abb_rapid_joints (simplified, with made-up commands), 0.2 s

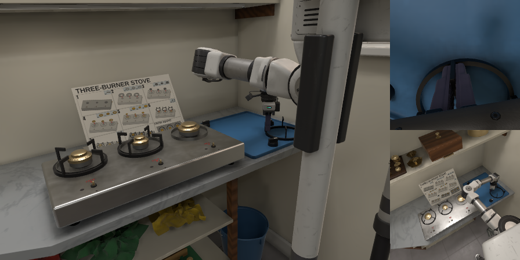R joints -17 95 104 100 87 75 -131, 674 -271 853, 0 0 -100, 75 -66 0, 5. Torso joints 662. Base. Camera -146 518 1269, 83 -44 -35, -48 -87 -6
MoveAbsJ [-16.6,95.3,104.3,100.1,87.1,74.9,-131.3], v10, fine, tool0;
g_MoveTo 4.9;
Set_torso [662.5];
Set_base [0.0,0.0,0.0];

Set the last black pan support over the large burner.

MoveAbsJ [-16.8,96.2,103.4,100.6,86.3,75.6,-131.2], v50, fine, tool0;
g_MoveTo 0.0;
Set_base [-0.1,-0.1,0.0];
